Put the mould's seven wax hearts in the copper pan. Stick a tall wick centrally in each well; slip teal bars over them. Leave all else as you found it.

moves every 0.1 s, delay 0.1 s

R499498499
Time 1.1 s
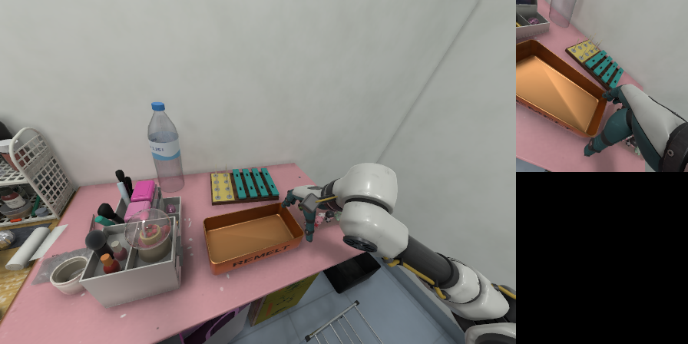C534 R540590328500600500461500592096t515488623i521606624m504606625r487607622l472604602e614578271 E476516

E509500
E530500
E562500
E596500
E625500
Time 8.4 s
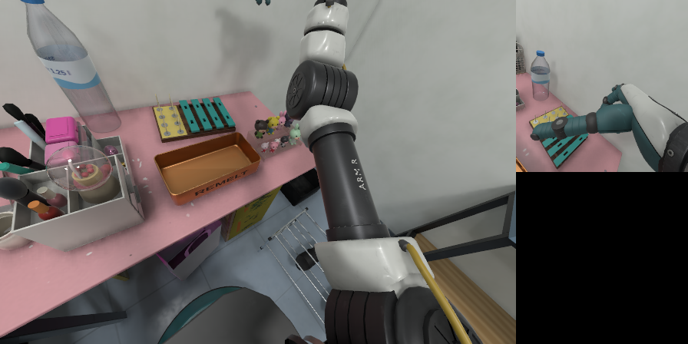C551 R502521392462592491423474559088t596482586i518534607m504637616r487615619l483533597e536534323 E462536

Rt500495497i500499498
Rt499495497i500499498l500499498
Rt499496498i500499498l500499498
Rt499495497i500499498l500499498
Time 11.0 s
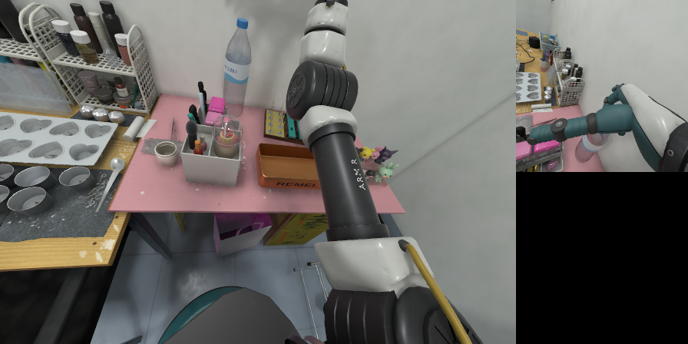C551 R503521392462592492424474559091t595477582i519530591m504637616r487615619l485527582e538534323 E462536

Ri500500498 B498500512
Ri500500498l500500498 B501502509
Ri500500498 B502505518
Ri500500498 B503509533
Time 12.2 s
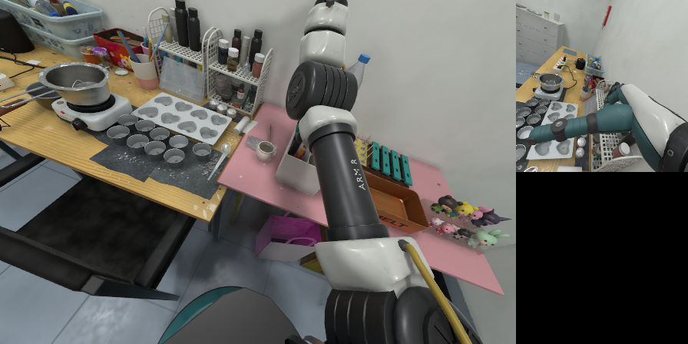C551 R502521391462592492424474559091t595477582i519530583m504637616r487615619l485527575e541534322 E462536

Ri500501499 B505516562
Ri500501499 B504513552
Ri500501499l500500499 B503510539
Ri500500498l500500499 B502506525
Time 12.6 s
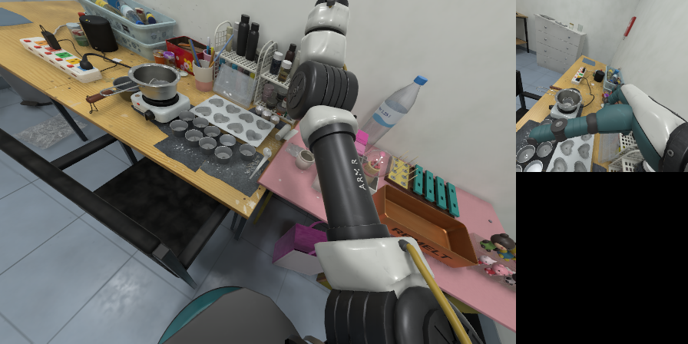C551 R503521392462592492424474559092t595477582i519531582m504637616r487615619l485527574e539534322 E462536

Rl500500499
Ri500500498l500500499
Rl500500499
Ri500501499
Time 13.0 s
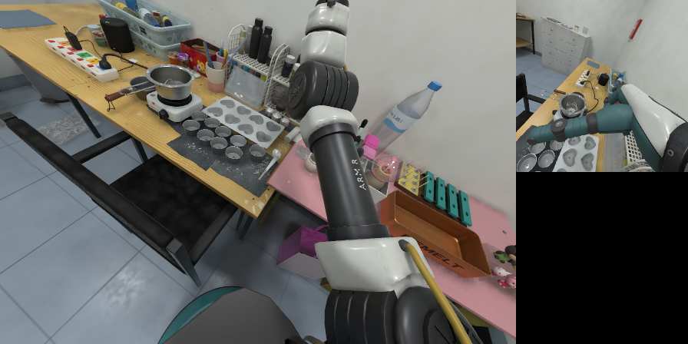C551 R503521392462592492424474559092t595477582i519531580m504637616r487615619l484527573e536534323 E462536

Ri500501499l500500499
Ri500501499
Ri500500498
Ri501500498l500501499
hold
Ri500501499
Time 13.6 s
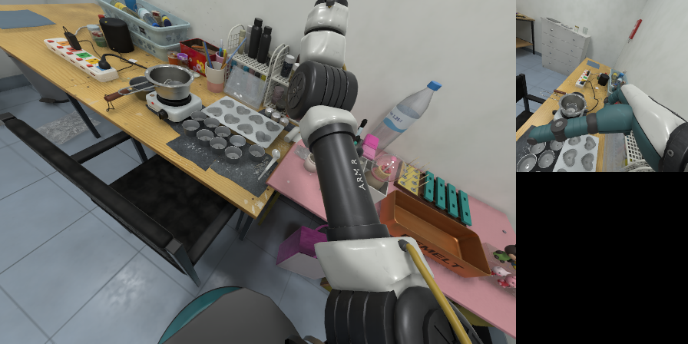C551 R503521392462592492424474559092t595477582i519532577m504637616r487615619l484528571e536534323 E462536

Ri500501499l499500498
R499502498500501499500i500501499
R498510499499502497500i500501498
R495522501497505494500l500501499
R493535502495508491500i500501498l500501499
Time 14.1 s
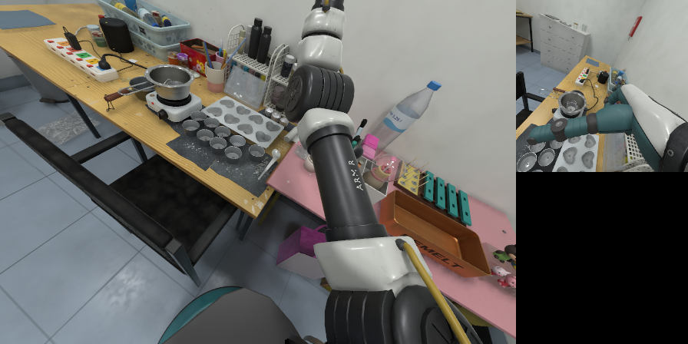C551 R502524392464593492424477561093t595477582i519533575m504637616r487615619l483528569e535536323 E462536

R491545503494510488500l500501499
R491552504494511486500i500501498l500500498
R491555505493511485500l500500498
R490557505493512485500i500501498
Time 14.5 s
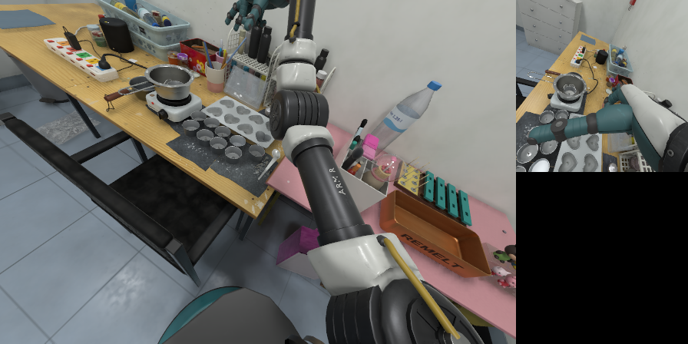C551 R500543394479597488431494573094t595477582i519534572m504637616r486615619l483529567e531547323 E462536

R490556505493512485500l500501499
R491556505493512485500l500501499
R492556505493511485500i500501499
R492553504494510487500l499501499
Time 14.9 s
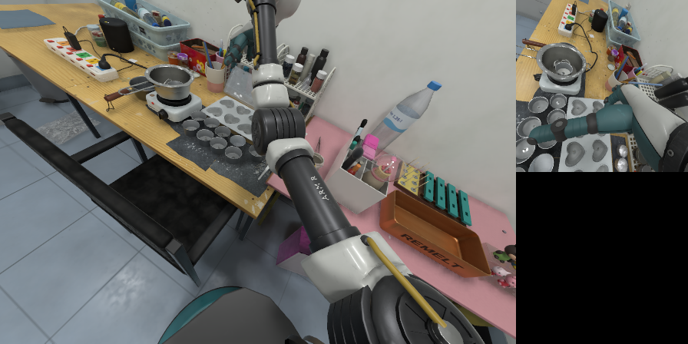C551 R497567397497598479445516582094t595477582i519535571m504637616r486615619l483530565e523557321 E462536

R494546503495508490500i500501499l499500499
R497535501497505494500i500501499l500500498
R499523499499503497500i501501499l500501498
R500510498i501501499
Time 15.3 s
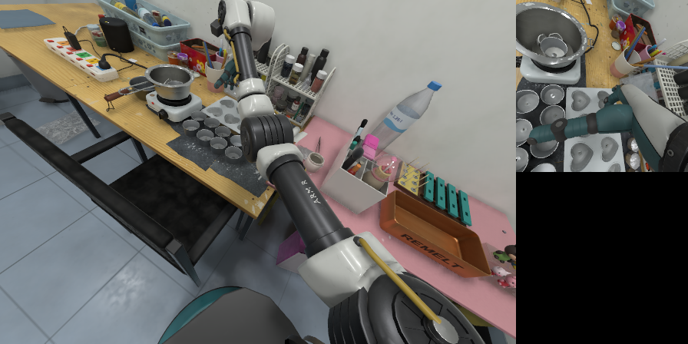C551 R495585398506596472456528586095t595477582i519537569m504637616r486615619l483530564e518561319 E462536

Ri500501498
Rl499501499
hold
R500499498i500501499l500501499
R500506497l500501498
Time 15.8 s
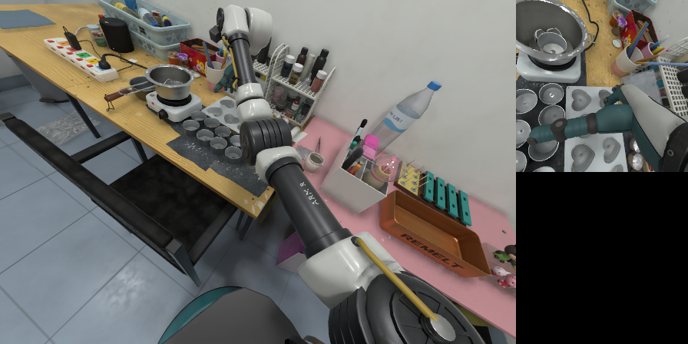C551 R495586398506596473457527586095t595477582i520538567m504637616r486615619l482532562e518563319 E462536

R501514496
R502522495i501501499
R502523495l499501499
R501521495i500501499
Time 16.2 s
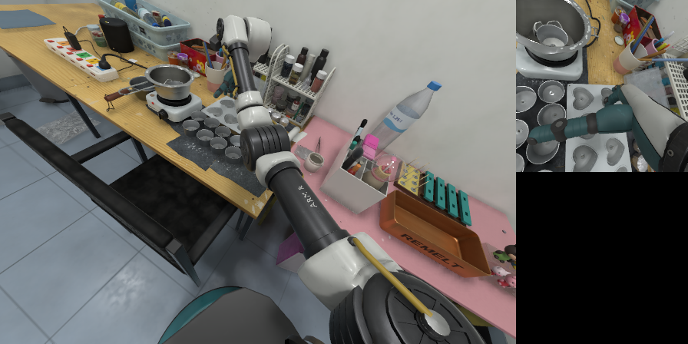C551 R495592397506596473457527586096t595477582i520539566m504637616r486615619l482533560e519568318 E462536

R500517497i500501499l500501499
R500513498i500501499l500501499
R500511498i500501499l500501498
R499507500i500501499
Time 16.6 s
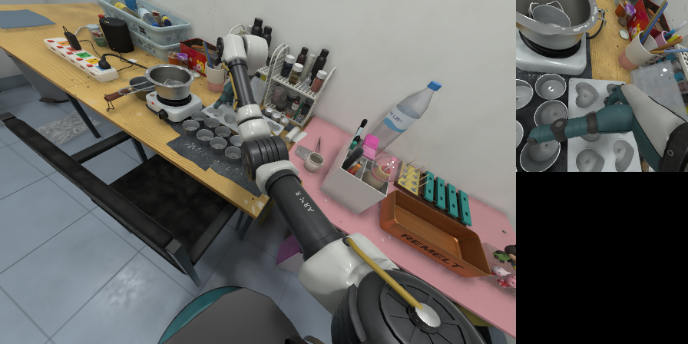C551 R495600397506596473457527586096t595477582i520540565m504637616r486615619l481534559e520574317 E462536

R498504502i500501499l499501499
Ri500501499l499501499
hold
Rm501500500l500501499
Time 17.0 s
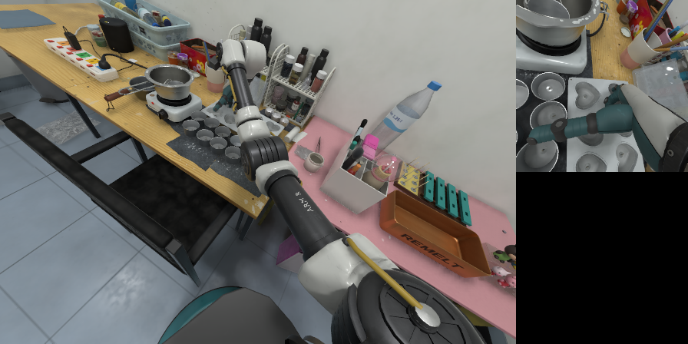C551 R495603398506596472457528586096t595477582i520541564m504636616r486615619l480535557e520574317 E462536

Rl500501499
hold
Rl499501499
Rr501494502
Rr500493502
Rr500493502
Rr500493502
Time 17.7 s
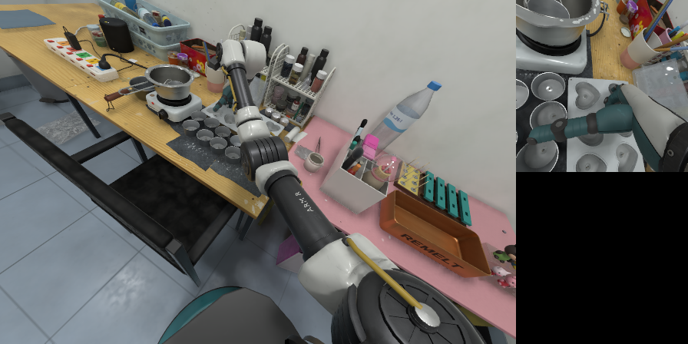C551 R495603398506596473457527586096t595477582i520542564m504636616r487611620l479537555e520574317 E462536

Rr500494502
Rm499501499r500493502
Rr500493502
Rm499503498
Rm499504497
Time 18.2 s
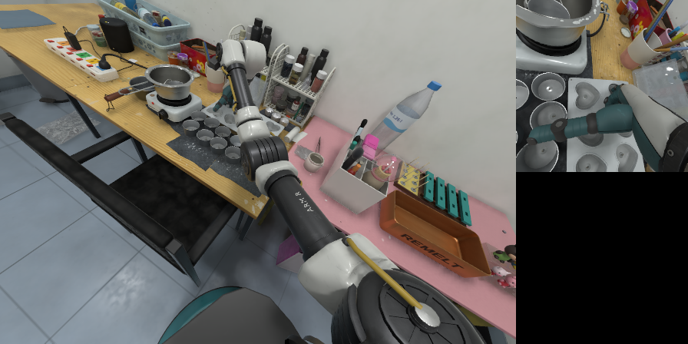C551 R495603398506596473457527586096t595477582i520542564m504635617r487604622l479537555e520574317 E462536

Rm500505496
Rm500506496
Rm501505496
Rm501505497
hold
Rm501504497
Rm501505497
R500498499m501505496
hold
Rm501506496
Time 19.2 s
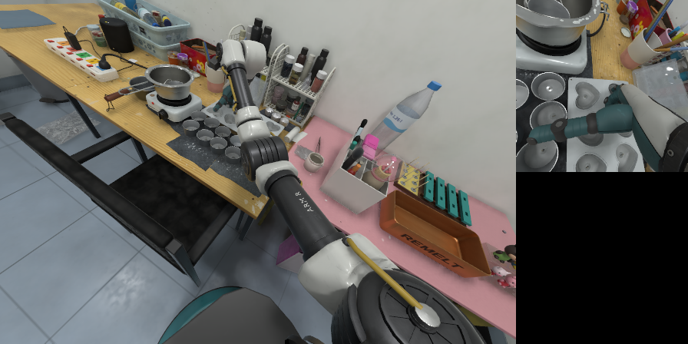C551 R495603398506596473457527586096t595477582i520542563m504636616r488604622l479537555e520574317 E462536

Rm500505496
hold
Rm500506496
R500494498m500504497
R500488498m500504498
R500482498500500499500
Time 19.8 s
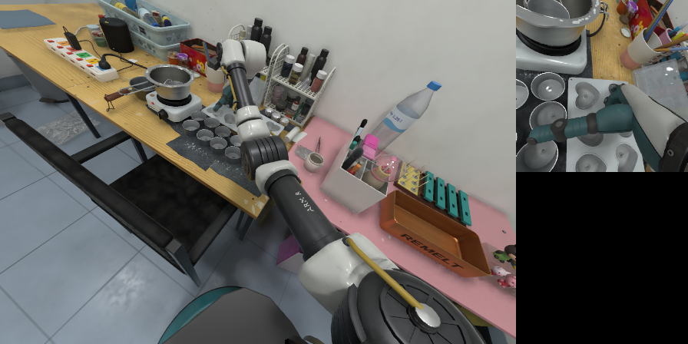C551 R495602398506596473457528586096t595477582i520542563m504636616r487604622l479537555e520574317 E462536

R500478498r500495501
R500482498
R500490498m503504497
Rm504505496
